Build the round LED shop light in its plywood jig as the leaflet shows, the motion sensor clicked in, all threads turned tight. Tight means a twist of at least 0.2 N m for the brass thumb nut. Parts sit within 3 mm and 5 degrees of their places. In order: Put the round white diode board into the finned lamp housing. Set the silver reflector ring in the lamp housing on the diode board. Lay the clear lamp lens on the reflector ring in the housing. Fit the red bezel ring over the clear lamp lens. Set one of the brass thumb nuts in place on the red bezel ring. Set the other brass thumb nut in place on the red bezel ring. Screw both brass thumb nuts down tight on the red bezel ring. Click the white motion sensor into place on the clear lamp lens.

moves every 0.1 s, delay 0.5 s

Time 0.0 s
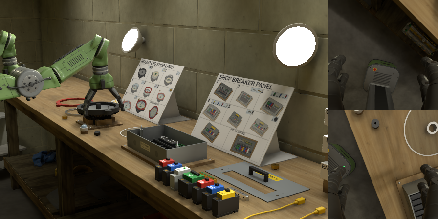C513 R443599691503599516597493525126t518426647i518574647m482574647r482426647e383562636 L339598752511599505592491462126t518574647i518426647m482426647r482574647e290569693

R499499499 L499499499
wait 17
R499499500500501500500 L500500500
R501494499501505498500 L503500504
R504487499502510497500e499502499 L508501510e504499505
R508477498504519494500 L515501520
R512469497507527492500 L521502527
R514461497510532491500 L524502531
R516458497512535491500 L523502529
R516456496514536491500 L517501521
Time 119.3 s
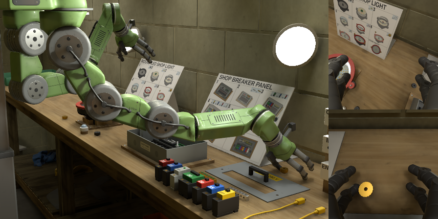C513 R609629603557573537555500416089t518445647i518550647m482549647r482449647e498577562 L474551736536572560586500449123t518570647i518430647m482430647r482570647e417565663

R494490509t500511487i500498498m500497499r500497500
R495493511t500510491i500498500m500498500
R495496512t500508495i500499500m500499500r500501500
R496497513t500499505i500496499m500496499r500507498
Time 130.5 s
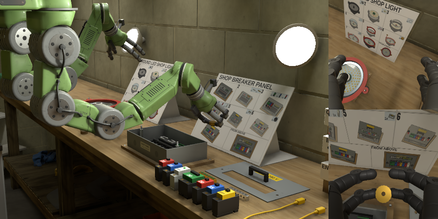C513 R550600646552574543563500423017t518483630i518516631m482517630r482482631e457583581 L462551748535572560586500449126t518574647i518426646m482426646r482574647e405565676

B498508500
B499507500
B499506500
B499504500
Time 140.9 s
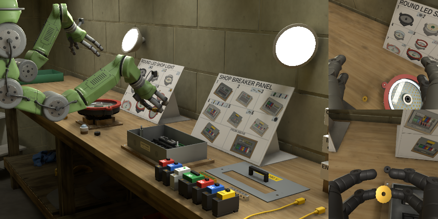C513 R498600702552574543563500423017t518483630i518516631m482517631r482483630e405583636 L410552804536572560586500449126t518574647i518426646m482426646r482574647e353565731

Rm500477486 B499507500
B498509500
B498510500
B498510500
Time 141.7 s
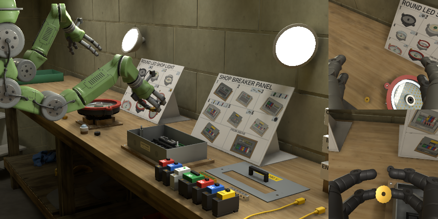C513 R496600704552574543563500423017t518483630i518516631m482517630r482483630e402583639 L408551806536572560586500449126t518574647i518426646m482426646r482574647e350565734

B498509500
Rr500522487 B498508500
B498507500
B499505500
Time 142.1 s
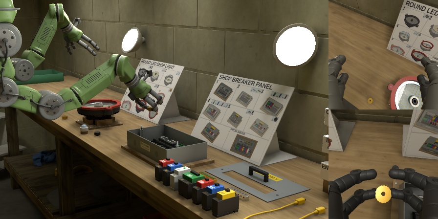C513 R493600708552574543563500423017t518483630i518516631m482517630r482482631e399583642 L405551809536572560586500449126t518574647i518426646m482426646r482574647e347565737

Rr500523487 B499504500
hold
B500502500
Rr500523486 B500503500
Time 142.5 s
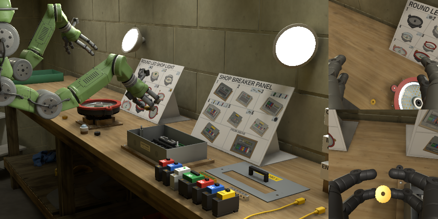C513 R490600710553574543563500423017t518483630i518516631m482517630r482482631e397583645 L402552812536572560586500449126t518574647i518426646m482426646r482574647e345565740

Rm500478487 B498508500
B497512500
B497514500
Rr500523486 B498512500
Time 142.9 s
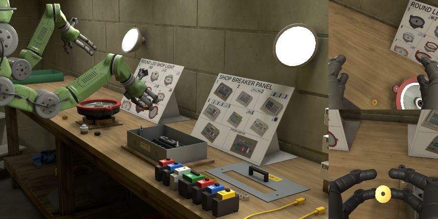C513 R489600712552574543563500423017t518483630i518516631m482517630r482482631e395583646 L401551814536572560586500449126t518574647i518426646m482426646r482574647e343565741

B498509500
B499505500
hold
hold
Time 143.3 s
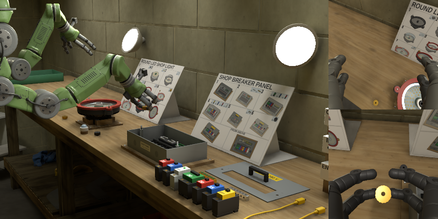C513 R488600713552574543563500423017t518483630i518516631m482517630r482482631e393583648 L400551815535572560586500449126t518574647i518426646m482426646r482574647e341565743

Rr500523485
hold
hold
Rm500478487
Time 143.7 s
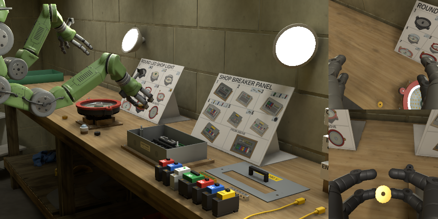C513 R483600717553574543563500423017t518483630i518516631m482517630r482482631e391583652 L396552819536572560586499449126t518574647i518426646m482426646r482574647e338565746

hold
hold
L495506500t500498500i500502500m500502500r500498500
L488515502500499500500t500492500i500508500m500508500r500493500
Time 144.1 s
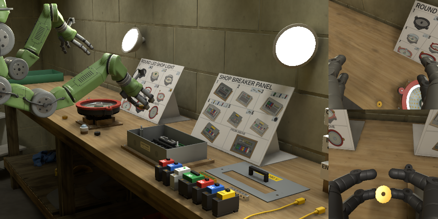C513 R484600716552574543563500423017t518483630i518516631m482517630r482483630e391583651 L397551818536572560586500449126t518574647i518426646m482426646r482574647e339565746

L477529506499498500500t500488500i500512500m500512500r500488500
L469540509499497501500t500489500i500512500m500512500r500489500
L463549511499496501500t500492500i500511500m500512500r500489500
L462553510499496501500t500494500i500512500m500512500r500489500
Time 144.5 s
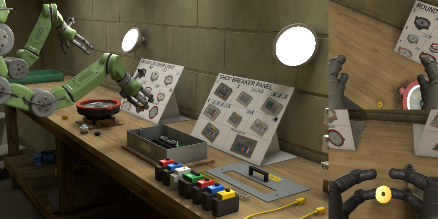C513 R484600717553574543563500423017t518483630i518516631m482517630r482483630e391583651 L396551819536572560586500449126t518574647i518426646m482426646r482574647e339565746

L466555506499496501500t500495500i500512500m500512500r500489500
L474554500499496501500t500495500i500512500m500512500r500489500
L488554488499497501500t500493499i500512494m500512494r500489496
L501554477499497501500t500492500i500512490m500512490r500489493
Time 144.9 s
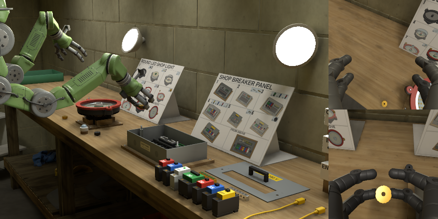C513 R484600717552574543563500423017t518483630i518516631m482517630r482483630e391583651 L388563821534573560587500451108t518562647i518438647m482438647r482562647e332573743

L512554468499496500500t500491500i500512485m500512485r500488487
Rr500523486 L517553465499496500500t500491496i500511489m500511489r500488487
L517550466499497501500t500491492i500509494m500509494r500489491
L515544469499497501500t500491489i500503498m500503498r500497496
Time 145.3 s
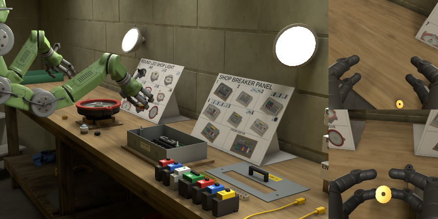C513 R484600717552574543563500423017t518483630i518516631m482517630r482483630e391583651 L375585824530574560590500456087t518555647i518452647m482452647r482550647e322586735

L511532477t500488488i500503500m500503500r500498499
L506519486t500490492i500502500m500502500r500498500
L502508494t500492497i500505498m500504498r500495498
L500502498t500493501i500517492m500518492r500482492
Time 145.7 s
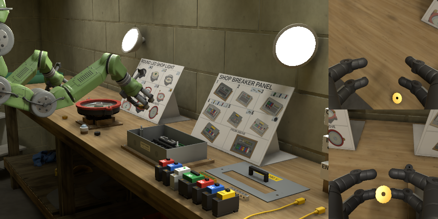C513 R484600717552574543563500423017t518483630i518516631m482517630r482483630e391583651 L377606815527575561592500460063t518546647i518467634m482467634r482535637e315595723

Lt500504501i500499500m500499500r500499500
Lt500500498i500495502m500496502
Lm500491504
hold
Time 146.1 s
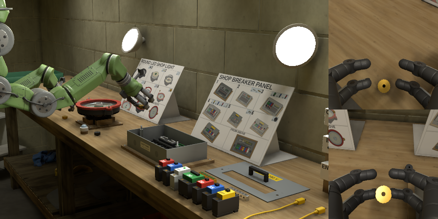C513 R484600717552574543563500423017t518483630i518516631m482517630r482483630e391583651 L383623803523576561593501463041t518530632i518473631m482473631r482528631e311598718

L500499499
Rm500478488 Lm500499500r500501500
hold
L500499500
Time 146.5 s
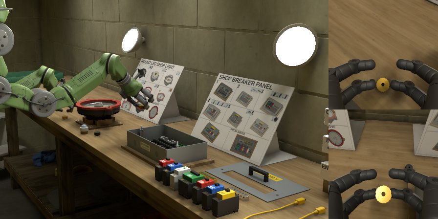C513 R484600717552574543563500423017t518483630i518516631m482517630r482483630e391583651 L383623803524576561593500463035t518529632i518478629m482478629r482522629e311598718

hold
Rm500478487 L499499499500499500500
Rr500523487 L499502499
L499506499
L498512499
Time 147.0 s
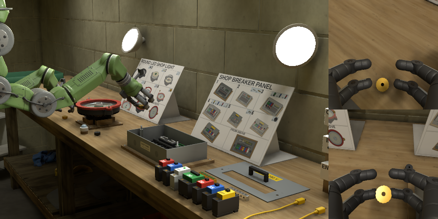C513 R484600717552574543563500423017t518483630i518516631m482517631r482483630e391583651 L383623803524576561593500463037t518526630i518474631m482474631r482526631e311598718

L498517498
L498517499
L499512499
L499506499
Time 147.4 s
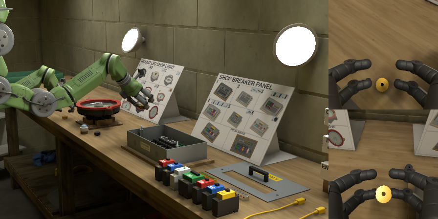C513 R484600717552574543563500423017t518483630i518516631m482517631r482483630e391583651 L383624803523576561593500464037t518526630i518474631m482474631r482526631e311598718

hold
hold
L499500500t500497500i500503500m500503500r500497500
Lt500495500i500505500m500505500r500495500
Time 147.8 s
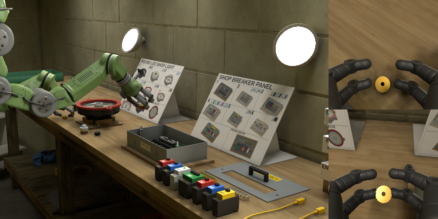C513 R484600717552574543563500423017t518483630i518516631m482517631r482483630e391583651 L383629802523576561593500464037t518526630i518474631m482474631r482526631e310599717

Lt500495500m500505500r500495500
Li500505500m500505500r500495500
Rm500478487 Lt500498500i500505500m500505500r500495500
Rm500478486 Lt500498500i500505500m500505500r500495500
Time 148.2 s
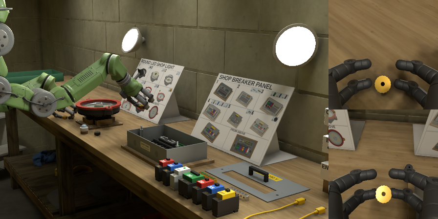C513 R484600717552574543563500423017t518483630i518516631m482517631r482483630e391583651 L383632802523576561593500464036t518526630i518474631m482474631r482526631e309599717

Lt500497500m500501500r500500501
Lt500497500r500501500
Lt500499499i500504498m500505498r500495498
Lt500494496i500513493m500515492r500485492
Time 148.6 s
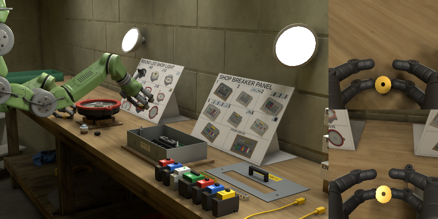C513 R484600717552574543563500423017t518483630i518516631m482517631r482483630e391583651 L383632802523576561593500464026t518521630i518479631m482479631r482521630e309599717

Lt500488492i500521486m500524485r500476485
Lt500487492i500520487m500525484r500475484
Lt500504504i500489506m500501501r500499501
Lr500500502
Lm500502501r500499502
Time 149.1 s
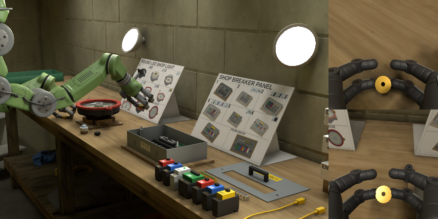C513 R484600717552574543563500423017t518483630i518516631m482517630r482483630e391583651 L383632802523576561593500464018t518518630i518484630m482481631r482520631e309599717

hold
Li500498501m500504499
Lr500496500
L499498500r500496499
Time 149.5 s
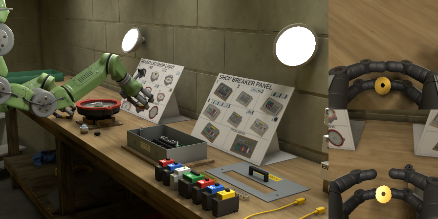C513 R484600717552574543563500423017t518483630i518516631m482517630r482483630e391583651 L383632802523576561593500464000t518510626i518497623m482482630r482517629e309599717

L499493499m500505498r500495499
L500485500r500495498
L500472500m500506498
L499465499m500506497r500494497
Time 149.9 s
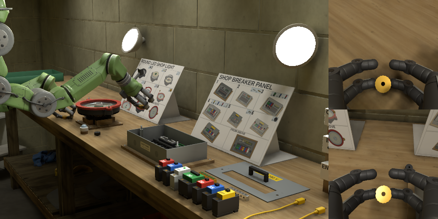C513 R484600717552574543563500423017t518483630i518516631m482517630r482483630e391583651 L383631802523576561593500464016t518516630i518484630m482481632r482519632e309599717

L499469499
L500478500m500507497
L500489500m500507497r500493497
hold
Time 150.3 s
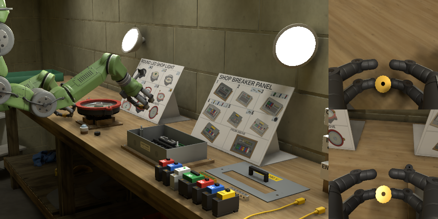C513 R484600717552574543563500423017t518483630i518516631m482517630r482483630e391583651 L383629802523576561593500464016t518516630i518484630m482481632r482519632e310599717

Lm500508496r500493496
hold
Lr500492496
R498499500 L499497499m500509496
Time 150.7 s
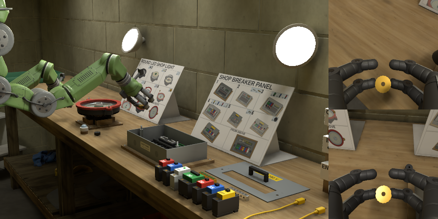C513 R484600717552574543563500423017t518483630i518516631m482517630r482483630e391583651 L383616802523576561593500464016t518516630i518484630m482481632r482518632e312597719

R493499503 L499490499500502499500
R485498508500499500500 L500481499500504499500
R472498516500498500500 L503469499500507500500r500491496
R460497523500497500500 L508460497500511500500m500510495
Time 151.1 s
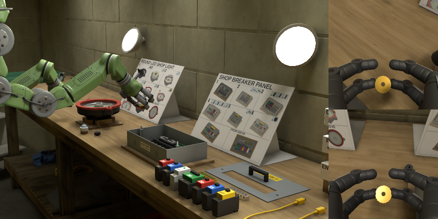C513 R484600717552574543563500423017t518483630i518516631m482517630r482483630e391583651 L383616802523576561593500464016t518516630i518484630m482482631r482518631e312596719

R451497528500497500500 L520463493500514500500
R447497531500497500500 L533473489500514500500
R445497533500496500500 L543485487500513500500m500510495r500490495
R446497532500496500500 L544494486500512499500
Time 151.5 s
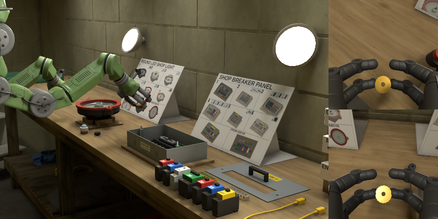C513 R480600719552574543564500423017t518483630i518516631m482517630r482483630e389584652 L383611802526576560592500460016t518516630i518484630m482482631r482518631e312596719

R451497529501496500500 L534499489500509499500m500511495
R457497525501497501500 L521500492500506499500
R468497517500498501500 L509499496r500489495
R480498510500498500500
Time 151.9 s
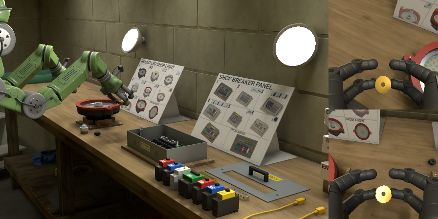C513 R459599732551573545567500426017t518483630i518516631m482517630r482483630e381585652 L394598799537576554583500444016t518516630i518484630m482482631r482518631e318591724

R491499504 L499499499500500500500m500512495
hold
Lr500488495
Lm500512494
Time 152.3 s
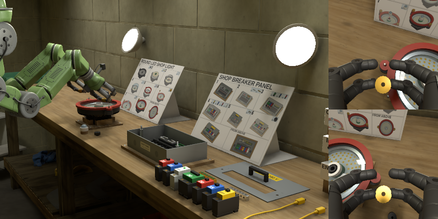C513 R440598744548573548570500429017t518483630i518516631m482517630r482483630e374585654 L407597795543576550576500435016t518516630i518484630m482482631r482518631e325590727

hold
hold
Lm500513494
R500499498 Lr500487495
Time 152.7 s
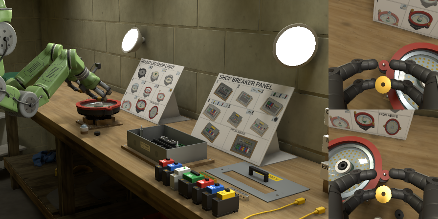C513 R437598746548573549571500430017t518483630i518516631m482517630r482483630e373585654 L407597795543576549576500435016t518516631i518484630m482482631r482518631e325590727

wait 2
Lm500513493r500487494
hold
R501500501 L501500501m500514493
R504502504 L504502504r500486493
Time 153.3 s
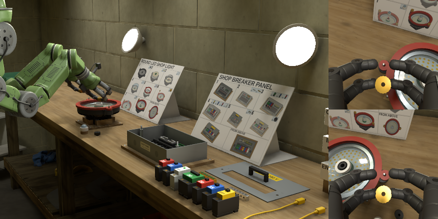C513 R437598746548573549571500430017t518483630i518516631m482517630r482483630e373585654 L407597795543576549576500435016t518516631i518484630m482482631r482518631e325590727

R508504508 L508504508
R512507511 L511507512
R514508513 L512508514
R514508513 L512508514
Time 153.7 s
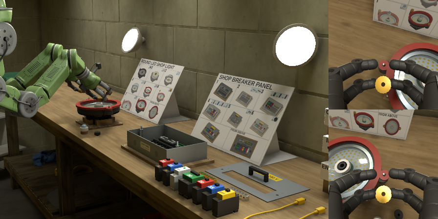C513 R437598745548573549571500430017t518483630i518516631m482517630r482483630e373585654 L407597795543576549576500435016t518516631i518484630m482482631r482518631e325590727

R510507510 L509506510r500485493
R505506505 L505505505m500515493r500485492
R501505501 L501504501
R500504499 L500504499
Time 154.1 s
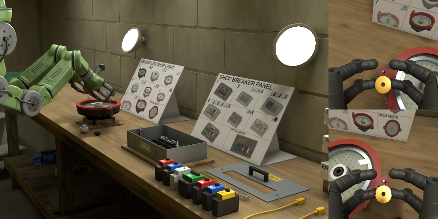C513 R440600749548573548571500430017t518483630i518516631m482517630r482483630e375585657 L410599798543576549576500435016t518516631i518484630m482482631r482518631e328590729

R499505498 L499505498
R499506499 L500506499m500515492
R500505499 L500505499m500516492r500485492
R500503499 L500503499
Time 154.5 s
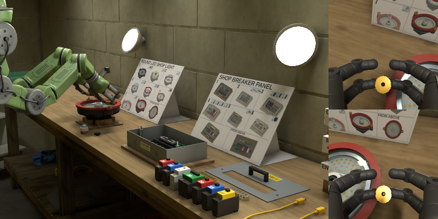C513 R445604753548573548571500430017t518483630i518516631m482517630r482483630e377584661 L415603803543576549576500435016t518516631i518484630m482482631r482518631e331590732

R499501499t500494500i500506500m500484488r500517489 L499501499t500506500i500494500m500510493r500491493
Rt500491501i500510500m500489490r500512491 Lt500510500i500490500m500505494r500496494
R499501499500500501500m500490490r500510491 Lm500503494r500498494
Rm500491492r500508493 Lm500501495r500498496
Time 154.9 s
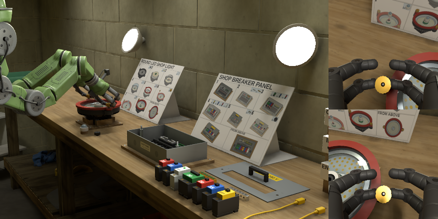C513 R445606753548573549571500430017t518483630i518516631m482517630r482483630e377585660 L415606803543576549576500435016t518516631i518484630m482482631r482518631e331591732

R499499498t500498500m500492494r500506495 Lm500500497r500499498
Rm500494496r500505496 Lm500499499r500501499
Rm500495497r500504498 Lm500498500r500502500
Rm500497498r500502498 Lm500497502r500502501
